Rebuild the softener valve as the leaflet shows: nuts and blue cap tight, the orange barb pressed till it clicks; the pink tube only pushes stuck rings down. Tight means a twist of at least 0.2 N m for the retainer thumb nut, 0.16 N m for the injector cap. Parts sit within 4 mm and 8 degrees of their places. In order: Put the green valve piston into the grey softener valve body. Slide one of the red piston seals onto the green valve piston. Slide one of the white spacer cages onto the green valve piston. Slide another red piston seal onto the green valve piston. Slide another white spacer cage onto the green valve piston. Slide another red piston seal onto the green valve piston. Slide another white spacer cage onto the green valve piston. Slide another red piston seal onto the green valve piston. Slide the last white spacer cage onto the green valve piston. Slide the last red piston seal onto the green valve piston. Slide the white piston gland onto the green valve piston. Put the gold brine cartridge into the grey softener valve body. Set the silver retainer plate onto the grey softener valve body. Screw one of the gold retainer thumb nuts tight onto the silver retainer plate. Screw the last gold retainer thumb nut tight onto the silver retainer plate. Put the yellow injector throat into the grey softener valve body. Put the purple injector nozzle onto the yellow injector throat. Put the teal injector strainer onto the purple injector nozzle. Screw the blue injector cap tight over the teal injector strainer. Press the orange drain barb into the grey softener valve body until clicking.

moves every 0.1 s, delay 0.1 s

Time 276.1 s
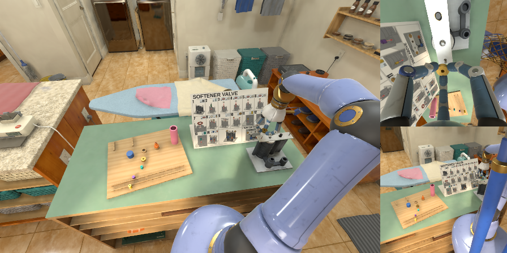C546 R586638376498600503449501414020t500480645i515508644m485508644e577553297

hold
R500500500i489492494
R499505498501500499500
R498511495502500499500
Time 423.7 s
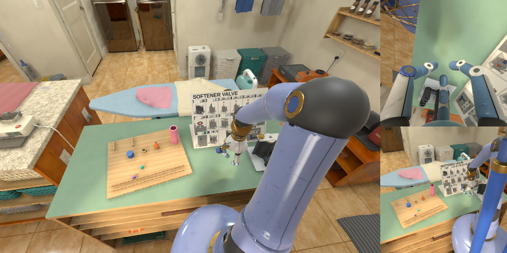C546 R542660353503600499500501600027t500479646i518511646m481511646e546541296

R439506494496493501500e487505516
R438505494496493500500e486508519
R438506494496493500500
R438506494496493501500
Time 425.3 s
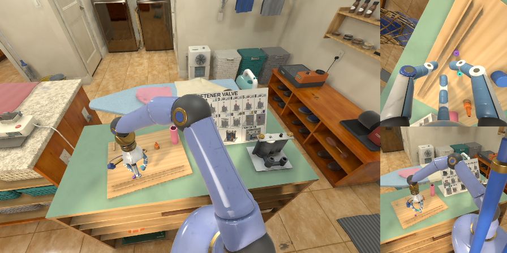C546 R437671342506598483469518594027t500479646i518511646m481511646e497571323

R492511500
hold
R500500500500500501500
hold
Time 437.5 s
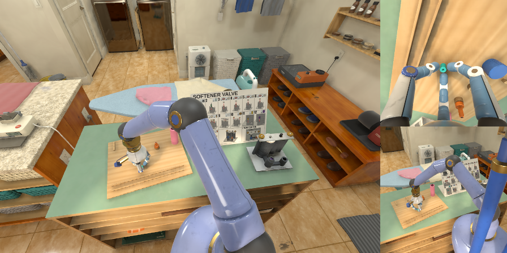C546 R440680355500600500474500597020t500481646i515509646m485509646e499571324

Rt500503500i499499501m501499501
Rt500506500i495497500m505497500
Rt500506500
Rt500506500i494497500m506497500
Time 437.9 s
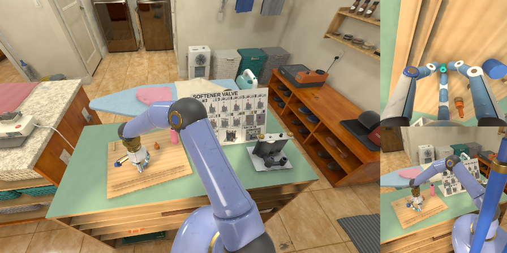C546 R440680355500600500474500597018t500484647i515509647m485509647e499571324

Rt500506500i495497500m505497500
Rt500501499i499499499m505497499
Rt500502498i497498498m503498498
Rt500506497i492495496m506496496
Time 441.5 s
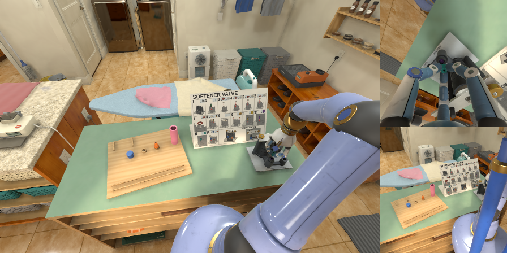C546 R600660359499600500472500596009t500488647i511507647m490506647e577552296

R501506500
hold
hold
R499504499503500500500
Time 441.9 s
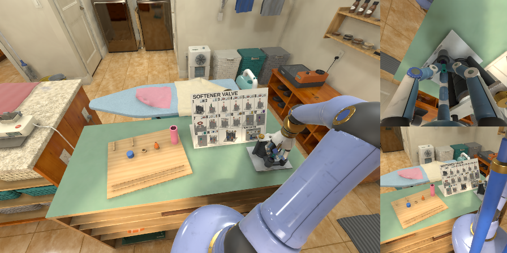C546 R600662359500600500472500596009t500488647i511507647m490506647e577553296

R499509497505500499500
R499510497
R499508499501500500500
hold
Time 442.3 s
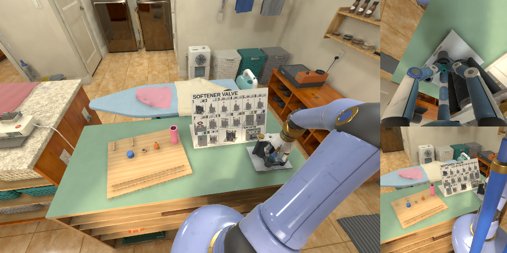C546 R600665359501600505472496596009t500488647i511507647m490506647e578553296

hold
R500500500t500507497i492493495m507495496
hold
Rt500505498i494495497m505496497
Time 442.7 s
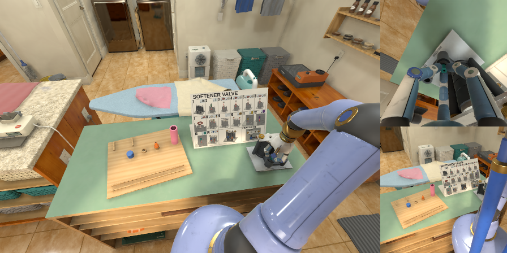C546 R600666359501600505472496596009t500488647i512507647m490506647e578553296

Rt500502499i497499499m502499499
Rt500500499i500501500m500501500
Rt500499500i501501500m499501500
Rt500498500i502501500m498501500
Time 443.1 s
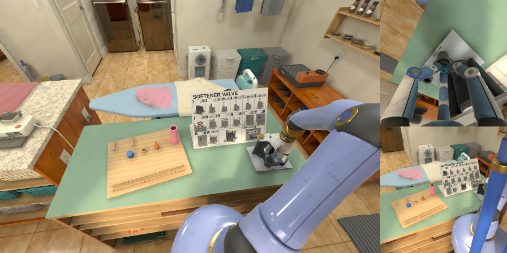C546 R600666359501600505472496596012t500486647i513508648m489507647e578553296

Rt500498500m498501500
Rt500495499i504502499m495503499
Rt500490499i508505499m491505499
Rt500487500i511506500m488507500
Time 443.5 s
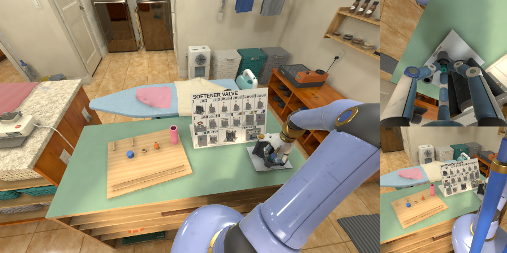C546 R600666359501600505472496596021t500481646i516510647m485509646e578553296

Ri509505500
hold
hold
R500497500
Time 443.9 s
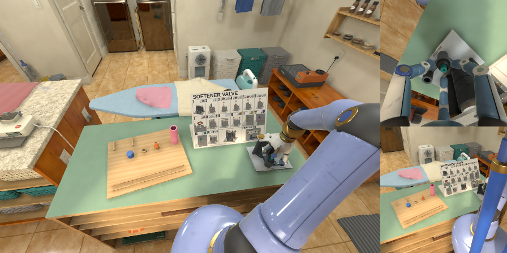C546 R600666359501600505472496596041t500471647i525514647m475515647e578553296

R500485500
R499471500
R493466501
R486469501
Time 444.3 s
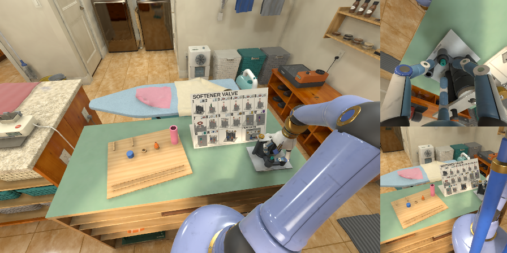C546 R600658359501600505472495596042t500471647i525515647m475515647e576550294

R472475503500500500500
R460482503501499500500
R449490504501499499500
R441496505502498499500
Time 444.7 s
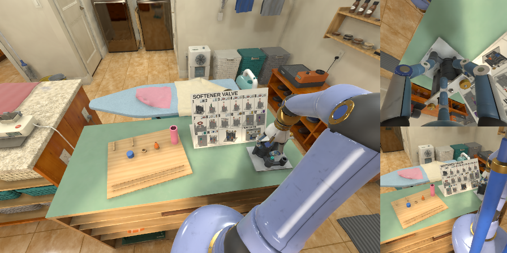C546 R583648361502600507471494596042t500471647i525515647m475515647e563543290

R436501505502498499500e476491499
R436505504503497498500e478494501
R437507505504497498500e478495504
R437508505504497498500e479497506
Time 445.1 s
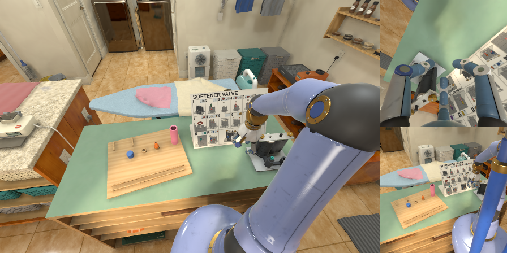C546 R559649362505599510468492594042t500471647i525515647m475515647e555540290

R437508505504496497500
R437508504504496497500
R437508505505496497500
R437509505505496497500
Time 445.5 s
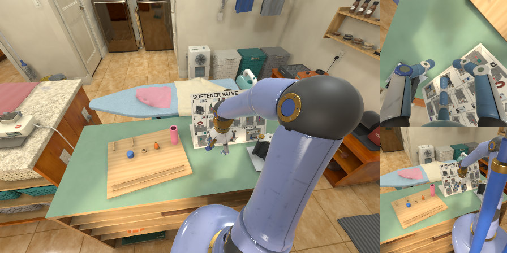C546 R528653365509598518462487592042t500471647i525515647m475515647e543540295

R436509505505496497500
R437509504505496497500
R436508505505496497500
R436508505505496496500e470514523
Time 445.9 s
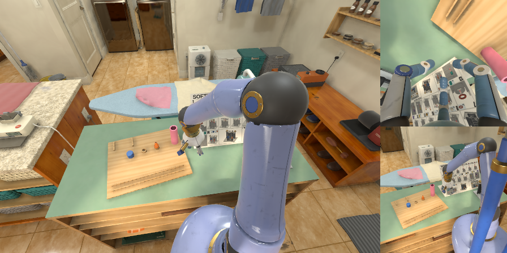C546 R500657368513596525456483588042t500471647i525515647m475515647e530544304

R437509505505496496500
R438509505505496497500
R438508505505496497500
R437508505505496497500
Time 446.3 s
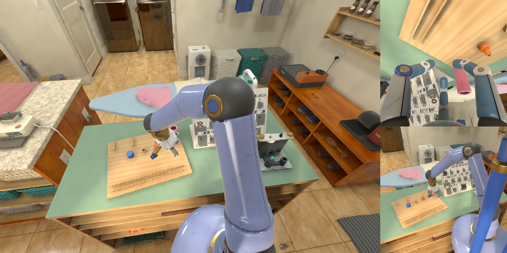C546 R476660369517593531451480585042t500471647i525515647m475515647e519550311

R437509506504497497500
R437509506504498498500e459533513
R437508506503498498500
R438508506503498499500
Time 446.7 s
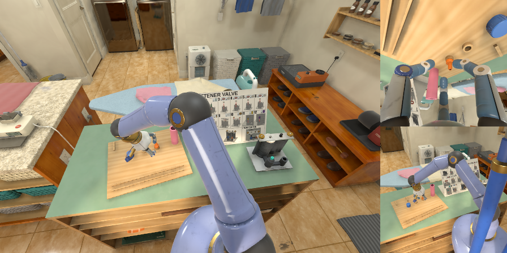C546 R449664372520591537447479582042t500471647i525515647m475515647e501563318

R441510505502498499500
R447512505
R463516505
R479518504
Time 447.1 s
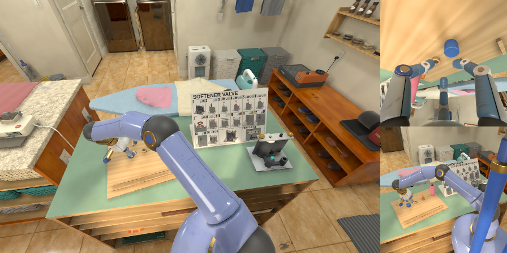C546 R423670373522590538445479581042t500471647i525515647m475515647e479585318

R491511502
R498504501501499501500
R501500501
hold
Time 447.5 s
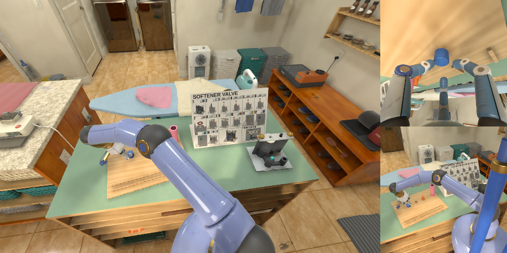C546 R421673374521590539445478580042t500471647i525515647m475515647e477588318

hold
hold
R501503497
R501507494
R501511495
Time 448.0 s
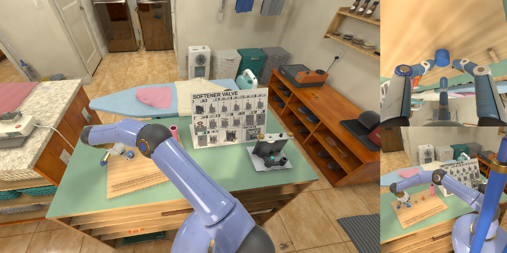C546 R421674373520590539445478580042t500471647i525515647m475515647e477588318

R501514498
R500512500
R500508500
R500504500
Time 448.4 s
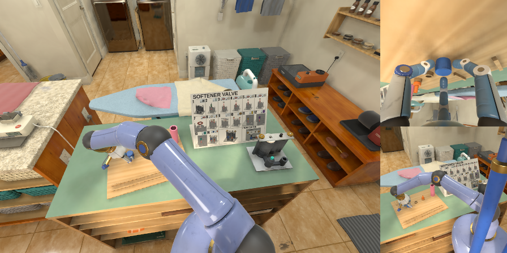C546 R421679372521590539445478580042t500471647i525515647m475515647e477590318

hold
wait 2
Rt500506500i495497500m505497500
hold
Rt500506500
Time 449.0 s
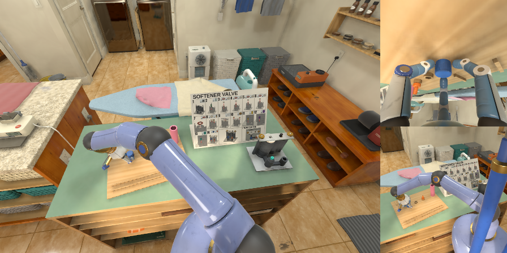C546 R421679373521590539445478580038t500474647i523514647m477514647e476590318

Rt500506500i495497500m505497500
Rt500504498i495497498m505497498
Rt500510496i488493494m513492494
Rt500515493i481489490m519488489
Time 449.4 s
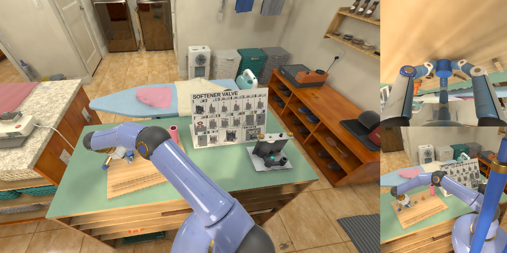C546 R421679373521590539445478580032t500477647i521512647m479513647e476590318

Rt500516492i481488489m519488489
R501497500t500511495i487492494m512493494
R501492500
R508486500
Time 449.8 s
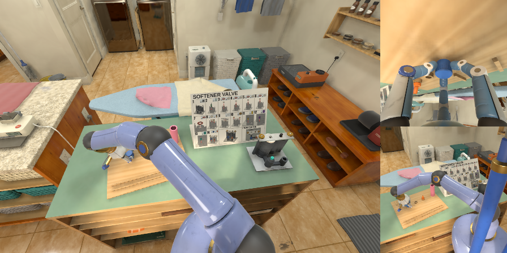C546 R421679372521590539445478580029t500477646i520512646m481511646e477590318

R520482498e518475504
R536482497499498499500e530465506
R551483496497495499500t500512495i486490493m512493495
R562484496496491499500t500513494i485489491m514492493
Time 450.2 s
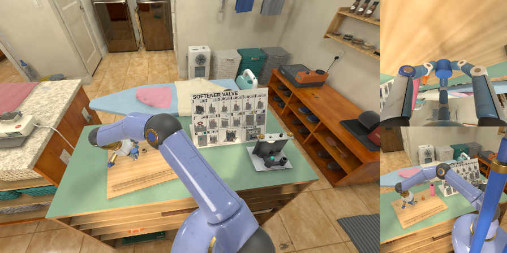C546 R432672372520590539443478579029t500477646i520512646m481511646e484580319

R566485495495488500500t500515493i483488490m516491492
R566487494493485499500t500516493i482488490m517491492
R566487495492482499500
R566487495492479499500e559470489
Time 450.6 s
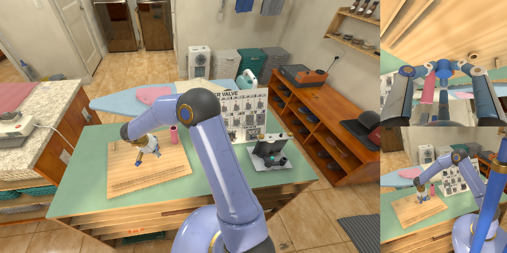C546 R463665370511593536425485564029t500478646i520512646m481511646e511556316

R566487495492476500500
R566487496493474500500
R566487496494472501500
R567487496494471502500
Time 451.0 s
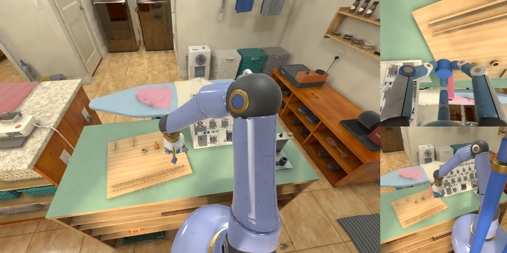C546 R491660367499596529406489533029t500478646i520512646m482511646e536546308

R567487496495470502500e568496478
R566487497497469503500e573505478
R565487497498469504500e577515476
R566487497499469505500
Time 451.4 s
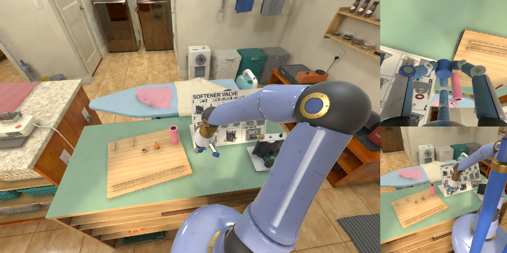C546 R516655365487597522401487495029t500478646i520512646m482511646e558545300

R566487498500470505500
R566487498502471505500
R566488497503473505500
R567489497503474506500i482487489m515490492
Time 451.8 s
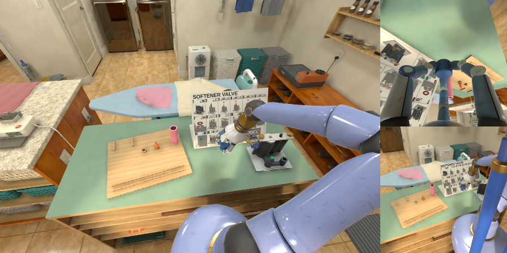C546 R548649363471595513416481449029t500478646i520512646m482511646e594562284

R567490498503476506500
R568492497503479505500
R568496497504482504500
R564501497503485504500e518533495
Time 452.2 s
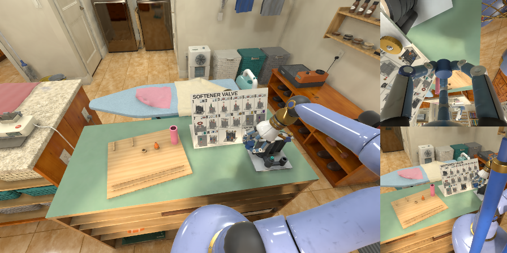C546 R572646361461592507435478427029t500477646i520511646m481511646e605574278

R557506497502489503500e514529500
R547513498502492501500e510524502
R538520498501495500500
R527526498500497500500
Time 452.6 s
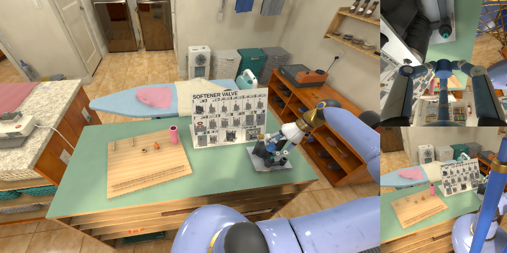C546 R596651360456590504449478417029t500477646i520511646m481511646e613589277

R516530499500499500500
R507525500
hold
R501503500t500513495i485488492m513493495
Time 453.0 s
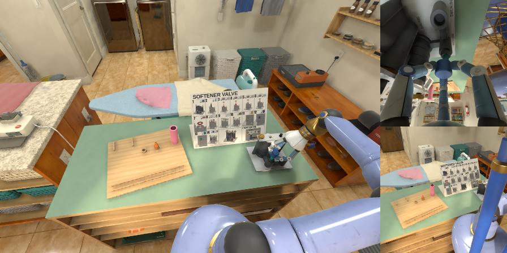C546 R601660359456590503449478417029t500477646i520511646m481511646e614594278

R500500500t500511495i488490493m510494496
hold
R499500499500500496500
R496501496501500490500m510494496
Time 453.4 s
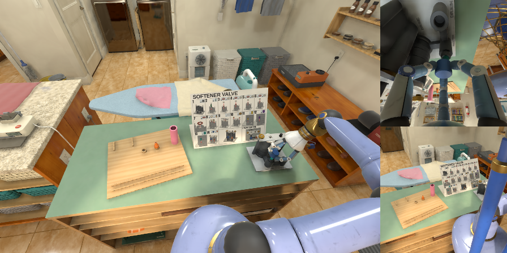C546 R601661359458591503449479417030t500477646i520511646m481511646e614593278

R496504495501500489500
R497507497500500493500t500513495i487490493m511494495
R500509500t500512495i488490494m510494496
R500509501
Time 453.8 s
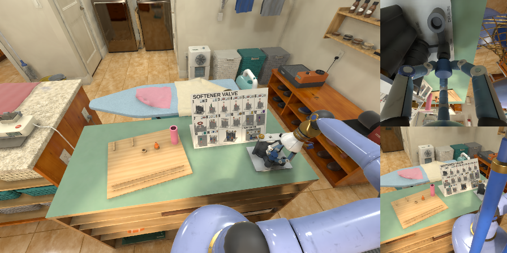C546 R600664358468595504447485417030t500477646i520511646m481511646e613589276

R500508500
R500507500
R500505500
hold
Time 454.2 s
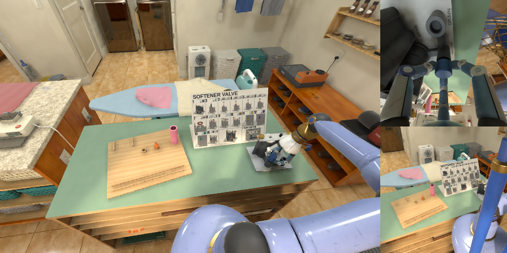C546 R600667358468595504447485417029t500477646i520511646m481511646e613591277

Rt501513494i485489492m511493495
Rt501515494i484488491m513492494
Rt501516493i482487490m515491493
R499501499500511500500i483487490m514491493
R499501499500529501500t501515494i484488491e499490482
R498501498500542501500t501515494m513491494
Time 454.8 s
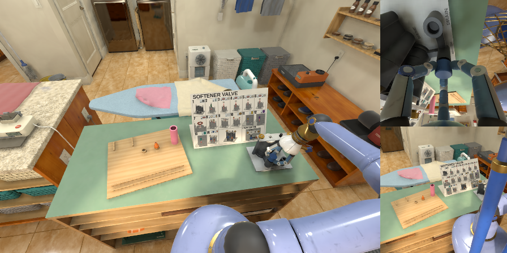C546 R600667358469595507438485423029t500477646i520511646m482511646e613590276

R498501497500547501500
R497501497500548500500e486468483
R497501497499547501500t501515494i485489492m512492495
R496502497499547501500
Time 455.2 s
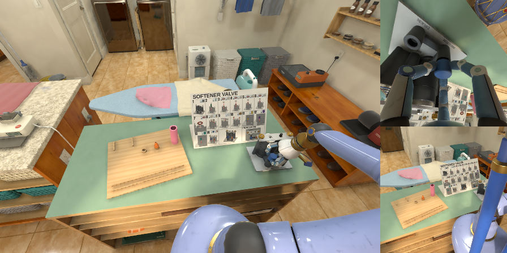C546 R600666358481595526403486480029t500476647i520510646m481510646e609579267

R496502497499548501500
R495502497499547501500
R495503497499548501500
R495503497499548501500
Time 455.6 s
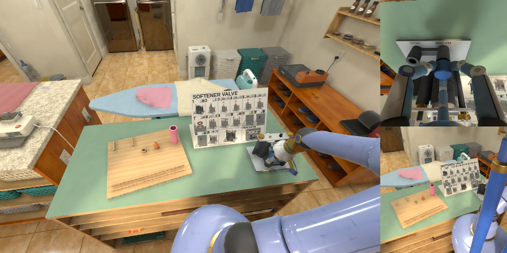C546 R600666358502594533413485547029t500477646i518511645m480510647e595560272

R496502498499547501500
R496502498499547500500i489488493m516493493e458483537
R496502499498547500500e466492534
R497502499498548500500e473498531
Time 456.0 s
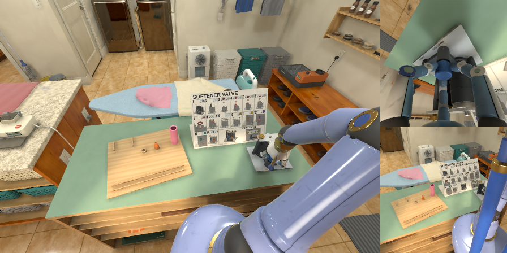C546 R600667358522594525464484592029t500478646i517513645m479511647e575548288

R497502500499548500500
R497502499499538500500i488485492
R498502499499519500500
hold
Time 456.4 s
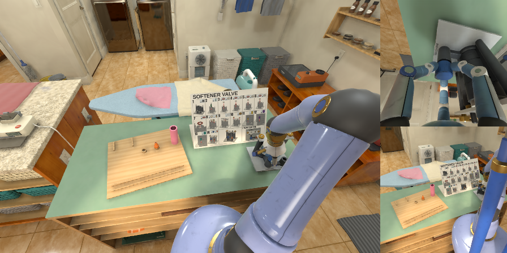C546 R599666358531595508522485596029t500479646i519513646m480513647e566548299

R498502498
hold
Rt500506498i493493497m508495497
Rt500501500i499500500m501500500
Rt500499500i501500500m499500500
Rt500498500i502500500m499500500
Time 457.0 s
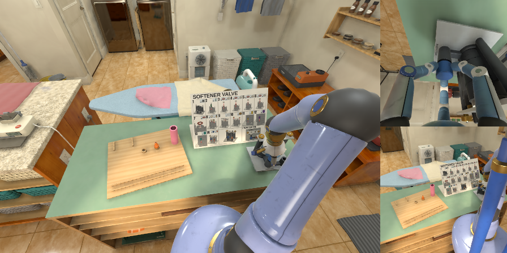C546 R599667358532595508522485596031t500479646i519515646m479514648e566548299

Rt500497500i502499500m499500500
Rt500497500i503500500m499500499
Rt500497500i503501500m499500499
Rm499500499
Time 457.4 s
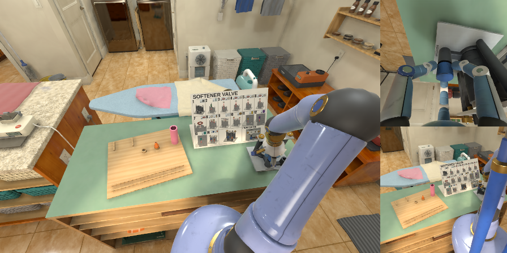C546 R599667358531595508522485596036t500476646i522515646m476515648e566548300

Ri500500499
Ri499499500
R500500500500490500500
R500500499501471500500
R501499498501458500500i499500500
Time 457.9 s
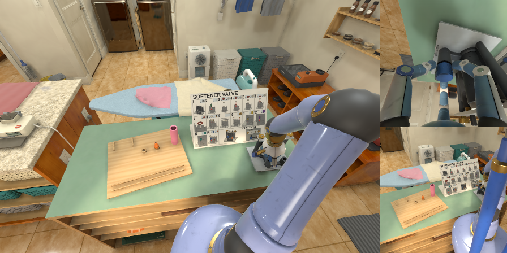C546 R599667358530595511511485598038t500475646i522515646m475515647e567548299

R501499497502454500500m501500500
R501499498502453500500e531504467
R501500499502453500500m502500500
R502500500503453500500
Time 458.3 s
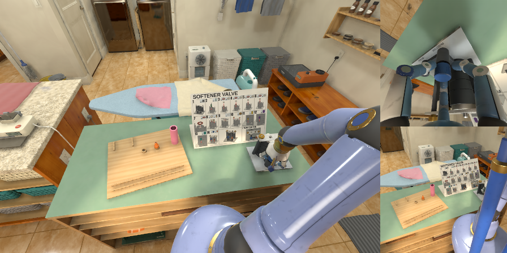C546 R599667358517594529446484583039t500474646i521515646m474515647e575547288

R503499501504453500500
R503498501504453501500e559549451
R503498502504452501500
R504498503503453501500t500502499
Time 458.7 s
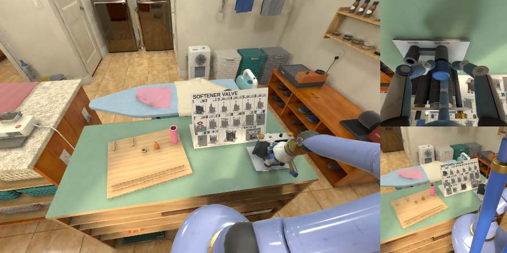C546 R600667358493593536406482528038t500473646i521515646m476515647e597561270

R502499503502453502500
R502501503502453502500t500503499
R501501503502453501500
R501501503501453501500
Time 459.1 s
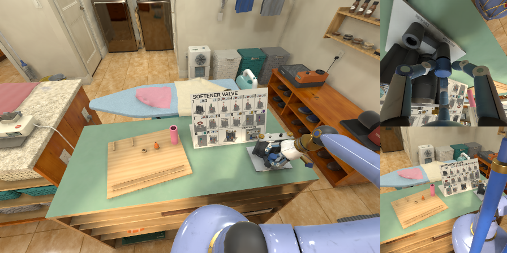C546 R600666358469592525410481460037t500474646i521515646m476515647e612584264

R500501503499453501500e506530535
R499502502499463500500
R499501501499482500500
R499500500t500499500
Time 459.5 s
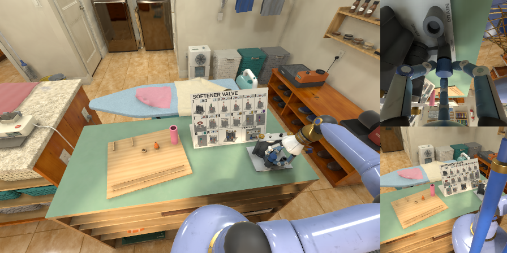C546 R600666358459591503448480417037t500475646i521515646m476515647e615597276

hold
hold
hold
Rt500501501i500497501m503497500
Rt500503501i498496501m505496500
